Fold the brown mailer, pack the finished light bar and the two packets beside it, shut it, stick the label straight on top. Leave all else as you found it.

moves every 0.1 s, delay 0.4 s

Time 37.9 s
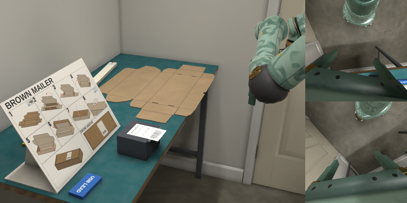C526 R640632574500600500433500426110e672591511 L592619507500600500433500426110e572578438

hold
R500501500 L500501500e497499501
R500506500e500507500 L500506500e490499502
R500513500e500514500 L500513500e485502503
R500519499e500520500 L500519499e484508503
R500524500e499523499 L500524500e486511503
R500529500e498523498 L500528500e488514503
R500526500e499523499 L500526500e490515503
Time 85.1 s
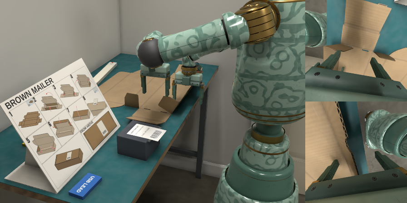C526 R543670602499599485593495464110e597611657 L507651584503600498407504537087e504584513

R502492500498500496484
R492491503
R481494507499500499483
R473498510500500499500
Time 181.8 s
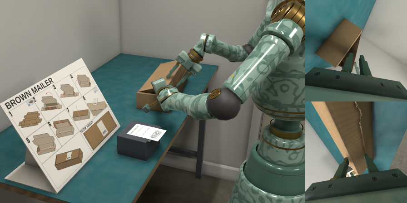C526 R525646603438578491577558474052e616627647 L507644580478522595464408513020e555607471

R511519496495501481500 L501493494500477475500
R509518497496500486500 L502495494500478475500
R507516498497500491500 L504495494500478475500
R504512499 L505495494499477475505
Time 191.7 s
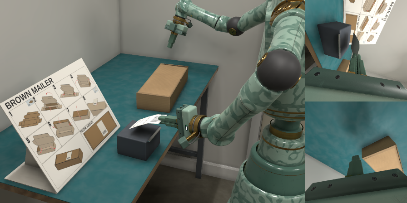C526 R526637699468593482575514436000e604601673 L511637503422517560487401511000e575568433

L511500569500498500500e465536538
L511500569500498500500e468539545
R500500498 L512501569500498500500e474542550
R495499486501497501500 L512500569500498500500e479541555
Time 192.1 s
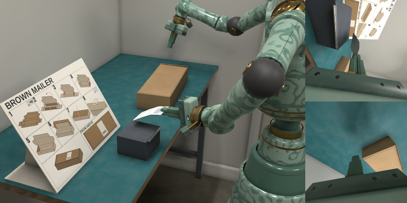C526 R526637699468593482575514436000e604601673 L513637522421517559487401510000e567576439

R490500472503493501500 L512500568500498500500e484539559
R486500462503490501500 L511500568500498500500e490536562
R484499458503490502500 L511500568500498499500e496533565
R484499456504489502500 L512500568500497499500e501529567
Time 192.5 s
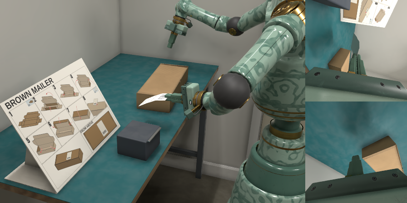C526 R526637699468593482575514436000e604601673 L517637551419517556486401510000e554592457

R484500456504489502500 L512500568e506523568
R484500456504489501500 L512500568500498500500e510518568
R484500456503489501500 L511499566500498500500e513512567
R484499456503489502500 L510499561500498500500e515506561
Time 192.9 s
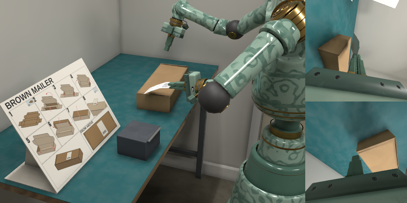C526 R520637685468593483582518446000e602605668 L521637579417517554486401510000e549607482

R485499458503490502500 L508500553e515501553
R488499465503492501500 L507500539500499500500e513498539
R491499474502494501500 L504500526
R494499485501496501500 L502500515
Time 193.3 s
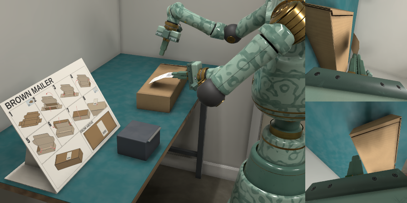C526 R514637666469594483589522461000e598608661 L526637608416517551485402509000e552615511

R497500492 L501500507
R499500497 L500499502
hold
hold
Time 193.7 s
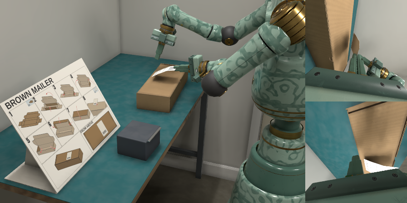C526 R509637652469594483593525473000e594608655 L529637625415518549485402509000e558615529

hold
hold
R501499500501500500500 L501500500
R500501494 L501504500
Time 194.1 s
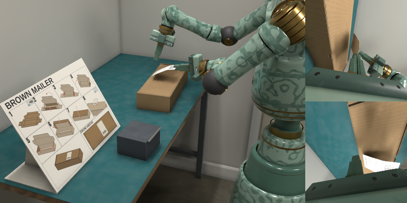C526 R508637650469594483593526474000e593608654 L529637627415518549485402509000e558615531

R499505483 L501510500
R498508474 L500515500
R498509469 L501518500
R498511469 L501518500
R498515472 L501517500500499500500
R499519481 L501512500
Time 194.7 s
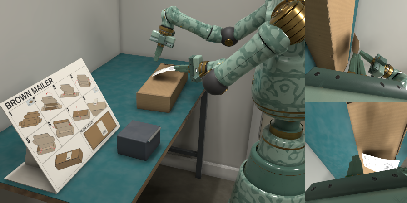C526 R508638647469594484593526474000e593609653 L529639627415518549485402509000e559615531

R499520491 L501506499500500500500
R500518498
R500514500 L500500500
R501510500
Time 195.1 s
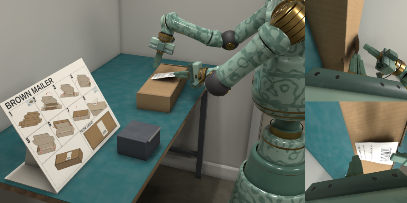C526 R507643635469594484593526474000e592612647 L529646628414517549485402509000e562617532

R501508500
R501506500 L501499500500500500513
hold
hold
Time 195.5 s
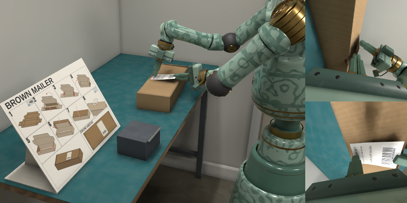C526 R506651633469594484593526474000e594614645 L529648627414517549485402509000e562617533

hold
hold
hold
L500498499
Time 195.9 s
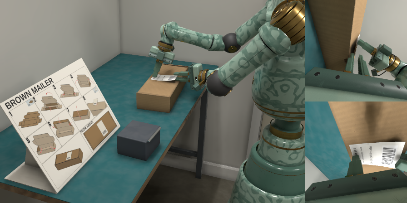C526 R506652633469594484593527474000e594614645 L529648627414517549485402509013e563617533

L502496498
L509496495e499502495
L515496491e501504492
L518496488e503507489
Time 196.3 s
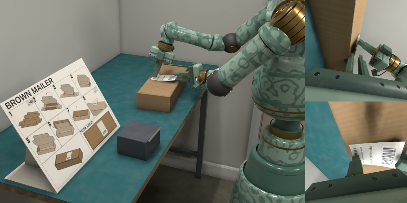C526 R506652633469594484593527474000e594614645 L529648627414517549485402509013e563617533

L516495485500500499512e502507486
L505494477498500497500e494505477
R501504500 L494491468497500495514e487501467
R501498500 L487490461497499494500e483497461
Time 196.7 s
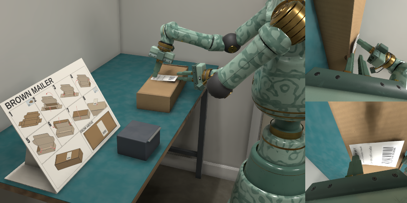C526 R506652633469594484593527474000e594614645 L534646625414518549485402509013e562618531

R503492499 L485489458496499494513
R514489496e509508499 L484488458496500494500
R525491493 L485488457496500493512
R524501493 L485488457496499493500
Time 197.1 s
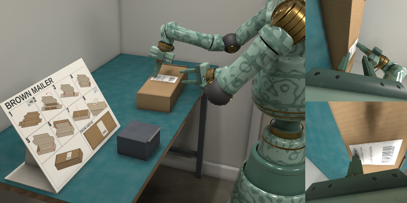C526 R506652633469594484593526474000e594614645 L535643614416524548480403512038e560620521

R515509496 L486489460496499494506e488485461
R507513498 L487491467497500495500
R503511499 L490493476498500496500
R501506500 L494496485
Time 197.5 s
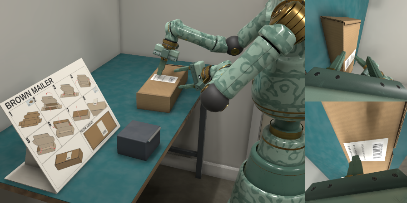C526 R513649631469594484593527474000e597617646 L529639596419534547470406517063e554617503

L497498492499499499500
hold
hold
hold
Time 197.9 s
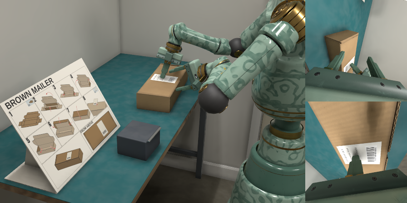C526 R515652630469594484593527474000e602620646 L525635584421542545464409520069e550612489

R501504500
R501498500
R503492499
R514489496
R525491493500501500500
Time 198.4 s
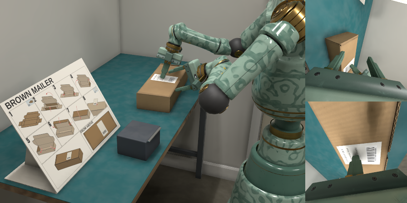C526 R515652630469594484593527475000e602620646 L525635582421542545463409521069e550611488

R524501494
R516509495499500500500
R507512498
R503511499
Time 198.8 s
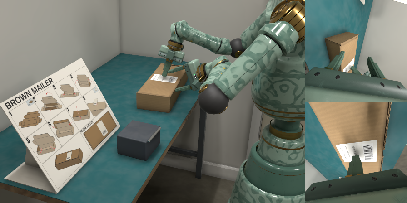C526 R519649629469594484593526474000e603620646 L524635583421542545463409521069e550611488

R501507500
hold
hold
hold
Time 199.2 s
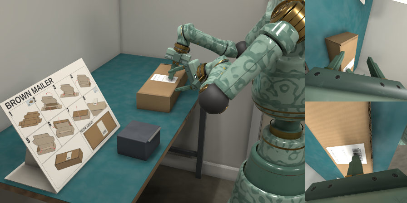C526 R525653628469593483593526474000e609624647 L525635583421542544463409521069e550611488

hold
R501493500
R503482502500500499515
R509474513e500496509
R517475525500500500521
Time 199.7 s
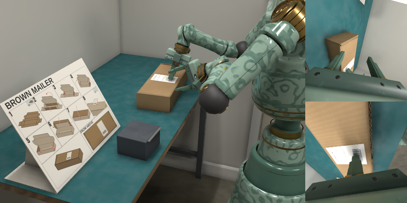C526 R525653628468593483593527474000e609624647 L525635582421542544463409521069e550611488

R523478534
R525479539499500500519
R526480541e522490531
R527480540499499500517e522489530
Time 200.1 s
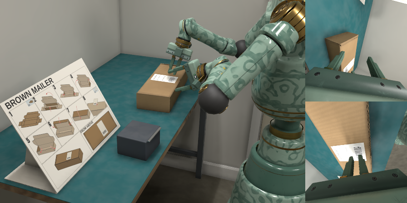C526 R527645631469594483593526474029e609623649 L525635582421542545463409521069e550611488

R526481539e522487528
R524482536500500499507e521486526
R519486529
R514490520
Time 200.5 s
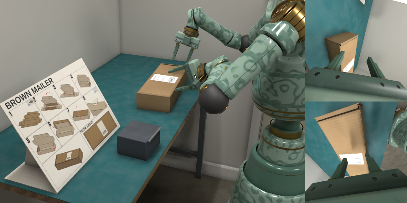C526 R537637647468593483593527474068e617620661 L525635583421542545463409521069e550611488

R508494511499500500500
R504497506
hold
hold
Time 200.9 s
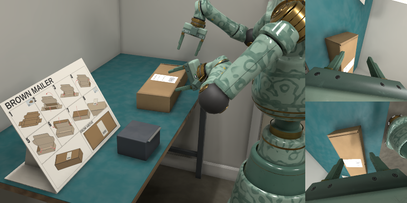C526 R546630660469593482593526474078e625615671 L525635583421542545463409521069e550611488

hold
L498491490
L495483481
L492477474
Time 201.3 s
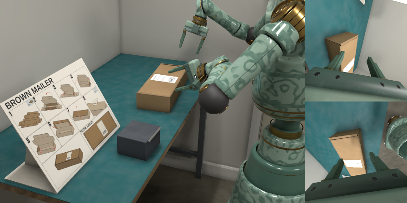C526 R547629662469593481593526474078e627613673 L525635583421542544463409521069e550611488

L492476473e494480472
L493480477
L495486484
L497492490
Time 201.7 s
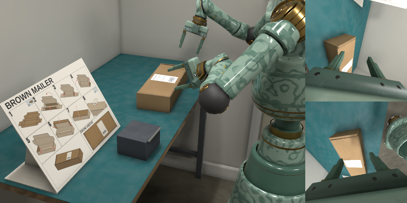C526 R547629662469593482593526474078e627613673 L523631578421542545463409521069e550609484

L499495495
hold
hold
hold
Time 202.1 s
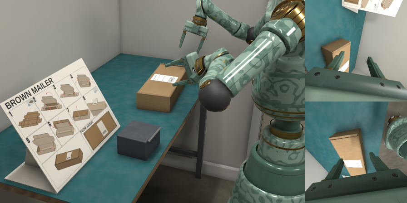C526 R547629662469593481593526474078e627613673 L521624569421542545463409521069e548602474

hold
hold
hold
hold
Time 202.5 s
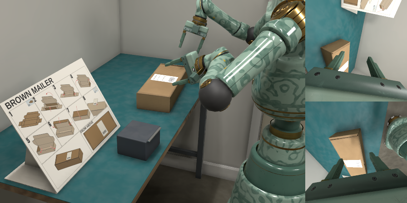C526 R547629662469593482593526474078e627613673 L521623568421542545463409521069e548601473

hold
hold
hold
hold
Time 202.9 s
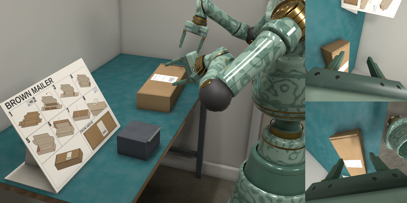C526 R547629662469593482593526474078e627613673 L521623568421542545463409521069e548601473

hold
hold
hold
hold
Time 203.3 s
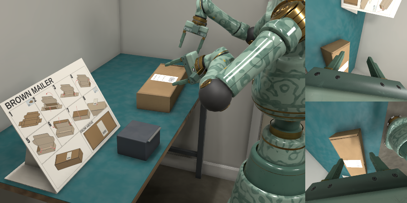C526 R547629662469593482593526474078e627613673 L521623568421542545463409521069e548601473

done
